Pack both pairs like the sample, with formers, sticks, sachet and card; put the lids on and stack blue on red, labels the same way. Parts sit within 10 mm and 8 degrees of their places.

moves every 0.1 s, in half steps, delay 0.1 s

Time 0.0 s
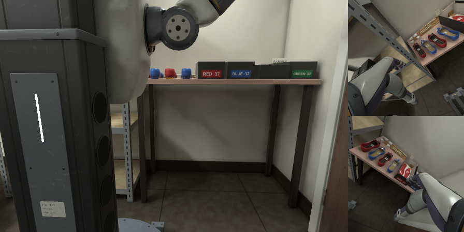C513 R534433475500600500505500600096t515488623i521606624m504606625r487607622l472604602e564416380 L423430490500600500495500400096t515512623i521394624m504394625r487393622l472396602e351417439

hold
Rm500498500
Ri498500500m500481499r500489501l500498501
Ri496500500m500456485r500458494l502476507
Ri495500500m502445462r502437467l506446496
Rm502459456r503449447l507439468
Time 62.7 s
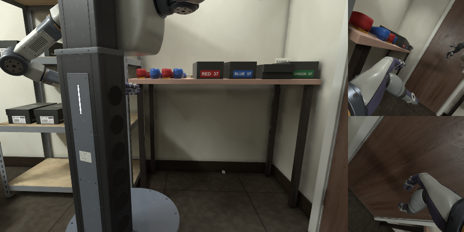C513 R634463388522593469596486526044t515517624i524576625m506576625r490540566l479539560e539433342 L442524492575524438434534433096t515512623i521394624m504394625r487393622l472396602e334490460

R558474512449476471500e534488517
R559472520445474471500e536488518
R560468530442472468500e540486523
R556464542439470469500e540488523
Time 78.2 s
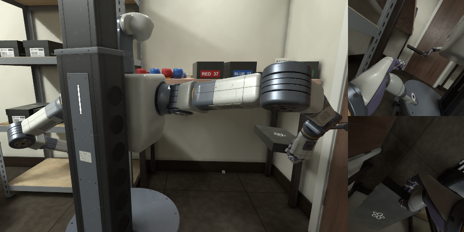C513 R622580440500535594491593466029t517526624i524569625m505571626r490543556l478541551e561510357 L402611497563524426423534445096t515512623i521394624m504394625r487393622l472396602e330569455

R500546500i497480493m500474486e500546500 L500546500e500546500
R500544500e500546500 L500546500e500546500
R500548500e500548500 L500548500e500548500
R500548500e500550500 L500548500e500548500
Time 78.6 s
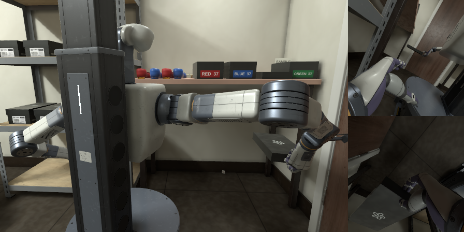C513 R622590440500535594491593466029t517526624i524568625m506571626r490543556l478541551e561520357 L403621497563524426423534445096t515512623i521394624m504394625r487393622l472396602e331579455

R500548500e500548500 L498548499e500548500
R500544500e500548500 L500546500e500546500
R500546500e500546500 L500546500e500546500
R500542500e498546499 L500544500e500544500
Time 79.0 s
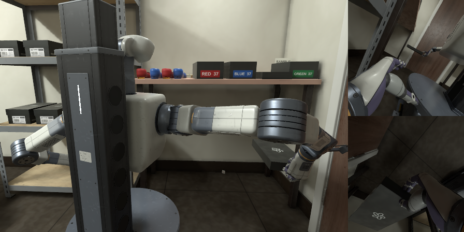C513 R622600440500535594491593466029t516526624i524568625m506571626r490543556l478541551e561529357 L403631497563524426423534445096t515512623i521394624m504394625r487393622l472396602e331589455

R500546500e500546500 L500546500e500544500
R500544500e500546500 L500544500e500544500
R500546500e500546500 L500546500e500544500
R500542500e500544500 L500542500e500544500
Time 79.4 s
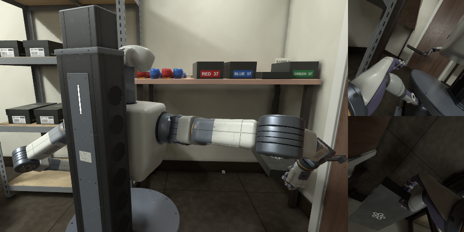C513 R622609440500535594491593466029t516526624i524568625m506571626r490543556l478541551e561538357 L402640497563524426423534445096t515512623i521394624m504394625r487393622l472396602e331598455

R500542500e500544500 L500544500e500544500
R500542500e500544500 L500544500e500544500
R500544500e498544499 L500544500e500544500
R500546500t501539483e500546500 L500544500e500544500
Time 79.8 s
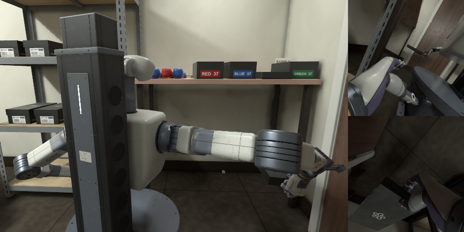C513 R622617440500535594491593466029t516526624i524568625m506571626r490543556l478541551e561547357 L402649497563524426423534445096t515512623i521394624m504394625r487393622l472396602e331606455

R500542500e498544499 L500542500e498542499
R500542500e498546499 L500544500e500544500
R500542500e498544499 L500544500e500544500
R500546500e500546500 L500544500e500544500
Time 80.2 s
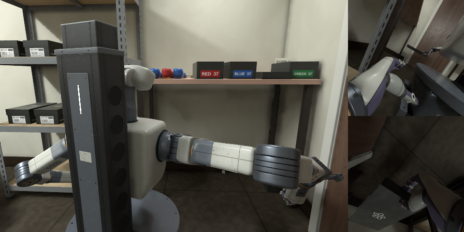C513 R622626440500535594491593466029t516526624i524568625m506571626r490543556l478541551e561556357 L402657497563524426423534445096t515512623i521394624m504394625r487393622l472396602e331615455

R500540500e498544499 L500542500e498542499
R500534500e497544498 L500536500e497540498
R500524500e497534498 L500526500e497530498
R500516500e498522499 L500514500e498518499
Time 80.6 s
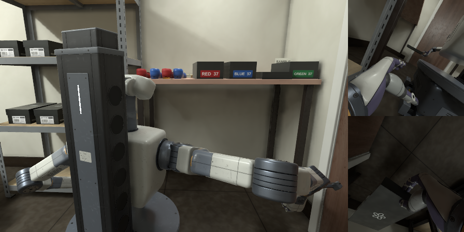C513 R622634440500535594491593466029t516526624i524568625m506571626r490543556l478541551e561565357 L402665497563524426423534445096t515512623i521394624m504394625r487393622l472396602e331624455

hold
hold
L500502500
hold
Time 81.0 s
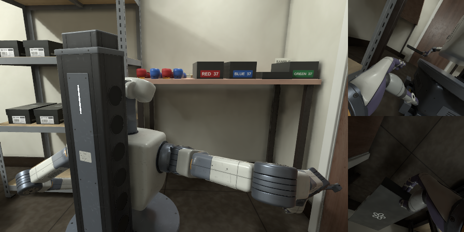C513 R622635440500535594491593466029t516526624i524568625m506571626r490543556l478541551e561568357 L402666497563524426423534445096t515512623i521394624m504394625r487393622l472396602e330626455

hold
R493516527
R484532557
R475548583498498499500
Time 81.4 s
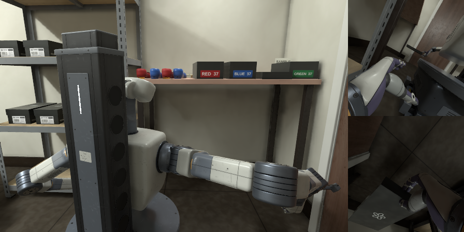C513 R621637443500535594491593466029t516526624i524568625m506571626r490543556l478541551e562568357 L402666497563524426423534445096t515512623i521394624m504394625r487393622l472396602e330626455

R472552591
R471554597498498499500
R472554598498498499500
R472554598497498500500
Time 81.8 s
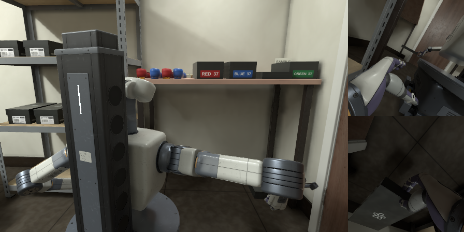C513 R616648462499536593492593464029t516526624i524568625m506571626r490543556l478541551e571569366 L402666497563524426423534445096t515512623i521394624m504394625r487393622l472396602e330626455

R472556598
R472556598498500499500
R473554596t501539482i497481494m499473485
R472552598498498499500
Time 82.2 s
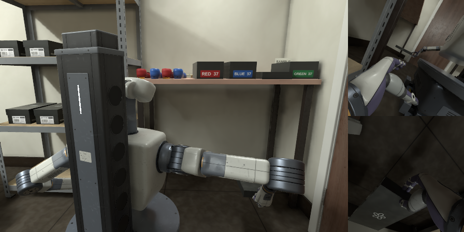C513 R610659482499538593493592462029t516526624i524568625m506571626r490543556l478541551e581575380 L402666497563524426423534445096t515512623i521394624m504394625r487393622l472396602e330626455

R475550597498498499500
R474548599497498498500
R477544599
R478540600497500500500
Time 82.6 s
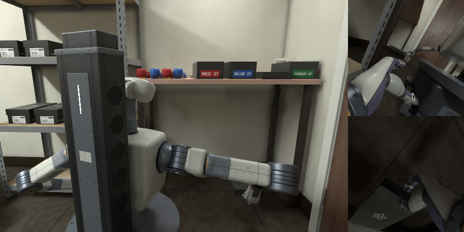C513 R605669502497539592494592461029t515525624i524568625m506571626r490543556l478541551e588587396 L402666497563524426423534445096t515512623i521394624m504394625r487393622l472396602e330626455

R481538599497500500500e512548594
R481534602498498499500
R483532603
R484532602498500499500
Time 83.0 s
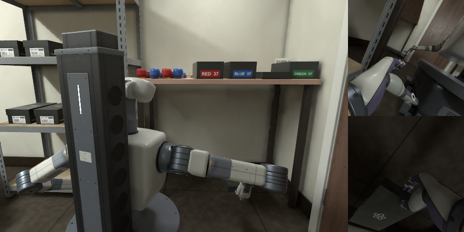C513 R601677522497541591494591459029t515525624i524568625m506571626r490543556l478541551e591597414 L402666497563524426423534445096t515512623i521394624m504394625r487393622l472396602e330626455

R487528601497500498500
R487524601
R486522603498498499500
R487524601
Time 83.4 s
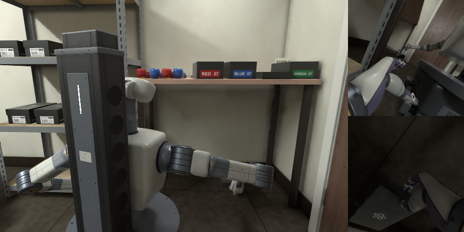C513 R598682543496543590495590457029t515525624i524568625m506571626r490543556l478541551e588605434 L402666497563524426423534445096t515512623i521394624m504394625r487393622l472396602e330626455

R488524597498498499500
R490520583498500499500
R492514563498500499500
R497508535
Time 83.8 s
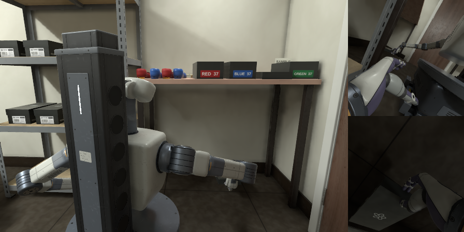C513 R595687561495544590496590456029t515525624i524568625m506571626r490543556l478541551e580612454 L402666497563524426423534445096t515512623i521394624m504394625r487393622l472396602e330626455

R498504513
hold
hold
hold
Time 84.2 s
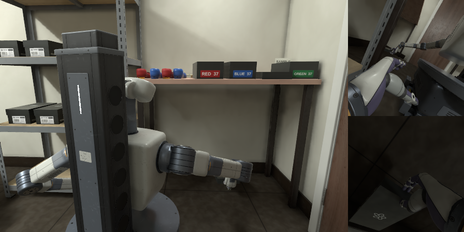C513 R595688564495545589496589455029t515525624i524568625m506571625r490543556l478541551e577613460 L402666497563524426423534445096t515512623i521394624m504394625r487393622l472396602e330626455

R499510509
R498520520502502501500
R494528525
R497526525502504501500
R498524520
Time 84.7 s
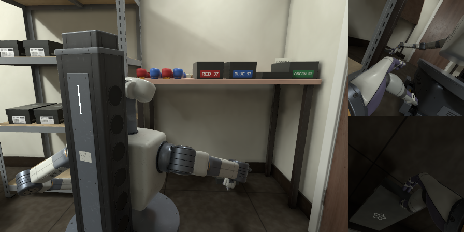C513 R594691567496544590495589456029t515525624i524568625m506571625r490543556l478541551e573615464 L402667497563524426423534445096t515512623i521394624m504394625r487393622l472396602e330626455

R498524513
R498524506
R500522503
R500514500
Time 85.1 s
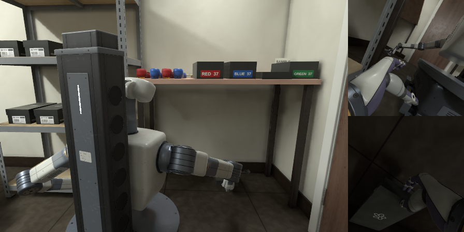C513 R594696570497544590495590456029t515525624i524568625m506571626r490543556l478541551e568618469 L402666497563524426423534445096t515512623i521394624m504394625r487393622l472396602e330626455

hold
hold
hold
Rt504539483m499472484
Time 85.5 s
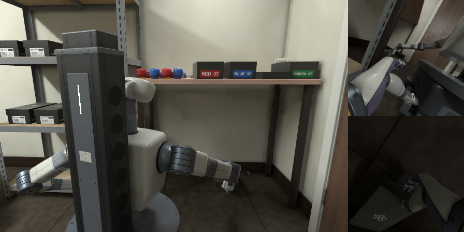C513 R594698570497544590495590456029t513526624i524567625m506572626r490543556l478541551e566620470 L402666497563524426423534445096t515512623i521394624m504394625r487393622l472396602e330626455

R499500494
R498500486
R498502479
R498502479
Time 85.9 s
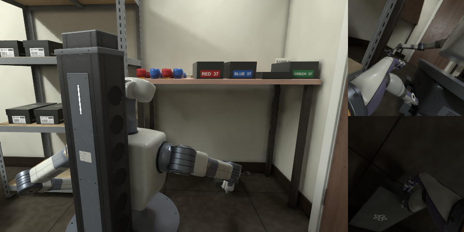C513 R594698569497543590495590456029t513526624i524567625m506572626r490543556l478541551e568619468 L402666497563524426423534445096t515512623i521394624m504394625r487393622l472396602e330626455

hold
R498500496
Rt505539483
hold
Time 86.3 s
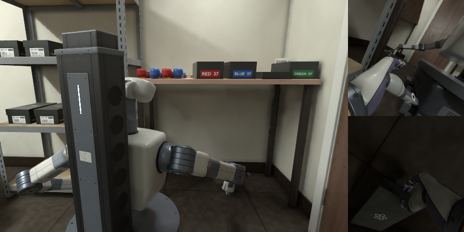C513 R593698567497544590495590456029t514525624i524567625m506571625r490543556l478541551e570619465 L402667497563524426423534445096t515512623i521394624m504394625r487393622l472396602e330626455

hold
R502500511500502500500
R503502520500504503500
R503506524500504503500
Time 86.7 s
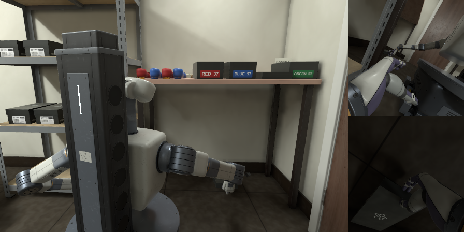C513 R594698567497544590495589456029t515525624i524567625m506571625r490543556l478541551e570619466 L402666497563524426423534445096t515512623i521394624m504394625r487393622l472396602e330626455

R503512517
R502516511500502500500
R502520504
hold
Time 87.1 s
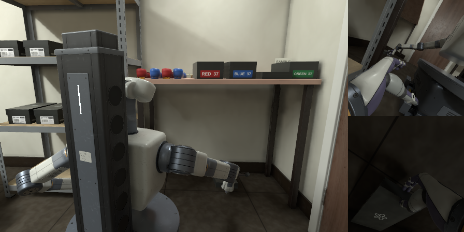C513 R594700571498544590493589456029t515525624i524567625m506571625r490543556l478541551e563621472 L402666497563524426423534445096t515512623i521394624m504394625r487393622l472396602e330626455

hold
R501502498
R498502499497500500500
hold
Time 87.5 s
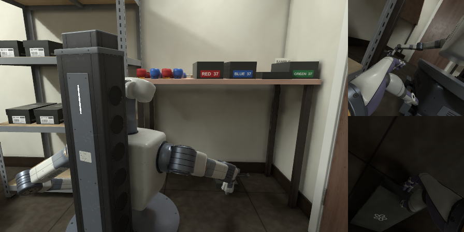C513 R594702571499544590493590456029t515525624i524568625m506571625r490543556l478541551e562622474 L402666497563524426423534445096t515512623i521394624m504394625r487393622l472396602e330626455

R500500500
hold
hold
hold
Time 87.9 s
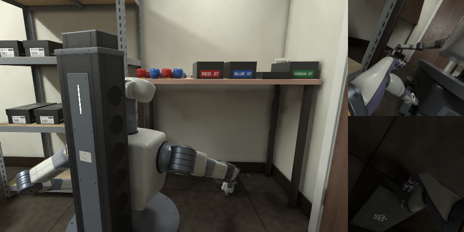C513 R594702571499544590492589456029t515525624i524568625m506571625r490543556l478541551e561622474 L402666497563524426423534445096t515512623i521394624m504394625r487393622l472396602e330626455

R498502496
R499504494
hold
R500502497
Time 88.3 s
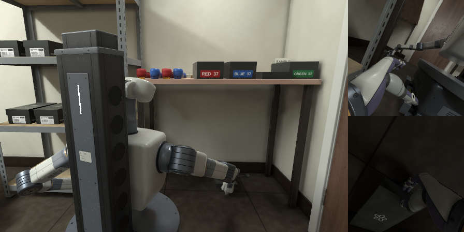C513 R594702571499544590492589456029t515525624i524568625m506571625r490543556l478541551e562622473 L402666497563524426423534445096t515512623i521394624m504394625r487393622l472396602e330626455

hold
hold
hold
R496484499
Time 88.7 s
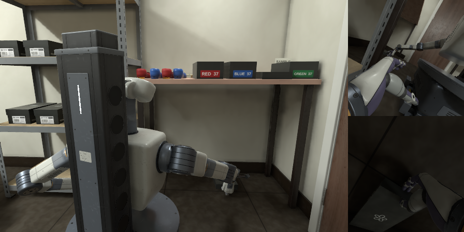C513 R594702570499544590492589456029t515526624i524568625m506571625r490543556l478541551e562622473 L402666497563524426423534445096t515512623i521394624m504394625r487393622l472396602e330626455

R487472498498500499500
R467472498
R441484500500500500500
R426492504
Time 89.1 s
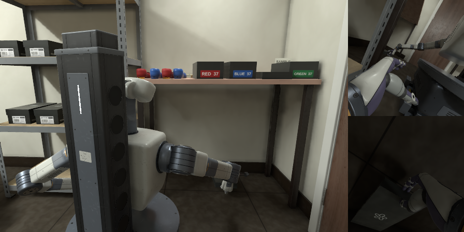C513 R591699570499545590493589455029t515525624i524568625m506571625r490543556l478541551e567620469 L402666497563524426423534445096t515512623i521394624m504394625r487393622l472396602e330626455

R422498503
R422500503
R423502502
R429500503502500501500e501492506
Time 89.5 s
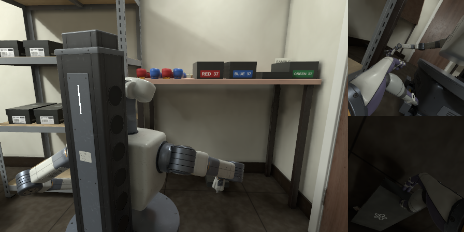C513 R576698570499545589493589455029t515525624i524568625m506571625r490543556l478541551e570618466 L402666497563524426423534445096t515512623i521394624m504394625r487393622l472396602e330626455

R442500503
R464500502
hold
R498500499
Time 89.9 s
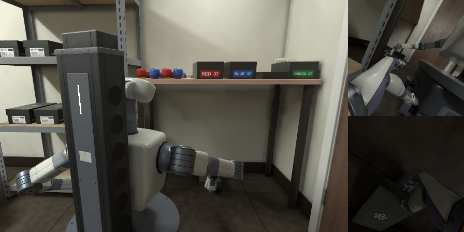C513 R564698571499544590493589456029t515525624i524568625m506571625r490543556l478541551e570617468 L402666497563524426423534445096t515512623i521394624m504394625r487393622l472396602e330626455

hold
hold
R527500500
R553500498
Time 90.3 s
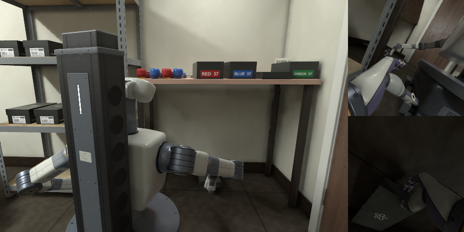C513 R564698571499544590492589456029t515525624i524568625m506571625r490543556l478541551e570617467 L402666497563524426423534445096t515512623i521394624m504394625r487393622l472396602e330626455

R571502497501500498500t505539483
R571502497
R574500496501500498500
R574500496501500498500
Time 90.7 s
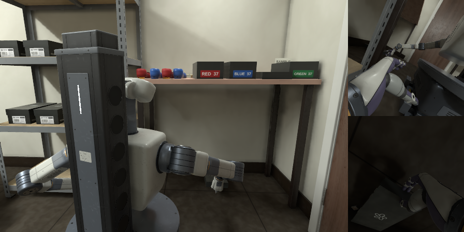C513 R578698570499544590493589456029t516525624i524568625m506571625r490543556l478541551e570617466 L402666497563524426423534445096t515512623i521394624m504394625r487393622l472396602e330626455

R571500497
R570502498501500498500
R562502502
R549504508
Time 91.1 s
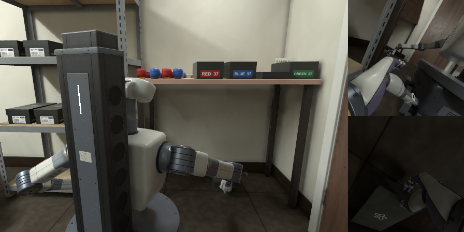C513 R592699569499544590494590456029t516525624i524568625m506571625r490543556l478541551e569619468 L402666497563524426423534445096t515512623i521394624m504394625r487393622l472396602e330626455

R527508510501500498500
R513514506
R503516500
R499514494
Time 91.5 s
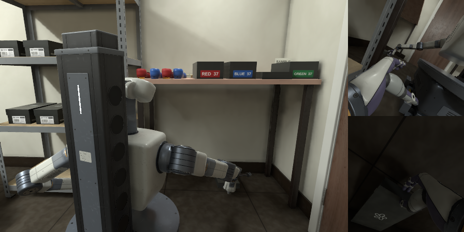C513 R597701571499544590494590456029t516525624i524568625m506571625r490543556l478541551e562621474 L402666497563524426423534445096t515512623i521394624m504394625r487393622l472396602e330626455

R500508486
R500504476
R503500465
R502498460500498500500
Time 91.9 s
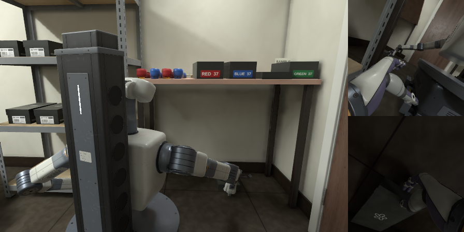C513 R597702567500544590495590456029t516525624i524568625m506571625r490543556l478541551e564622471 L402666497563524426423534445096t515512623i521394624m504394625r487393622l472396602e330626455

R510498448500494500500
R516498436500492500500
R523498430500490500500
R521498432500488500500
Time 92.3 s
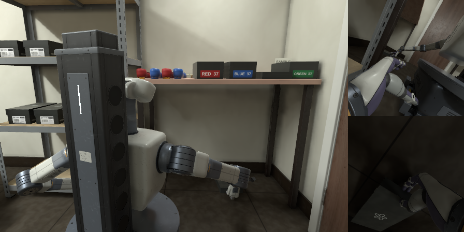C513 R599702556497544590496590456029t516525624i524568625m506571625r490543556l478541551e574620458 L402666497563524426423534445096t515512623i521394624m504394625r487393622l472396602e330626455

R523498430500488500500
R523500430499488502500
R524498431499488502500
R523498430500488500500
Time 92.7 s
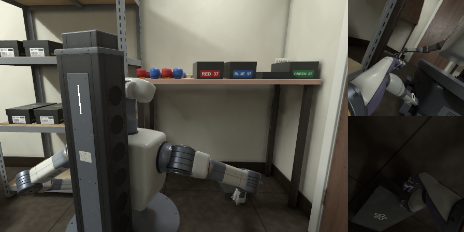C513 R604702542489544589500589455029t516525624i524568625m506571625r490543556l478541551e581618446 L402666497563524426423534445096t515512623i521394624m504394625r487393622l472396602e330626455

R523498430500488500500
R521498432500490500500
R521498439500490500500
R517500448500492500500
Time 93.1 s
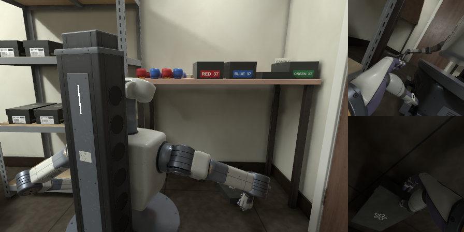C513 R608701528483545588504589455029t516525624i524568625m506571625r490543556l478541551e585616434 L402666497563524426423534445096t515512623i521394624m504394625r487393622l472396602e330626455

R510500468
hold
hold
R500500500500498500500
hold
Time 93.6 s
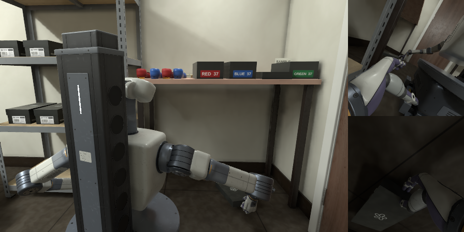C513 R610701523480545587505589455029t516525624i524568625m506571625r490543556l478541551e586615429 L402667497563524426423534445096t515512623i521394624m504394625r487393622l472396602e330626455

hold
hold
R505500472500498500500
R509500443500496500500
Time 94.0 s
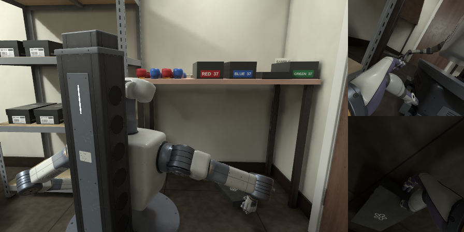C513 R610701523479545587505589455029t516525624i524568625m506571625r490543556l478541551e586615429 L402666497563524426423534445096t515512623i521394624m504394625r487393622l472396602e330626455

R512500420500494500500
R510498421502494501500
R511500419500492500500
R512500418500492500500
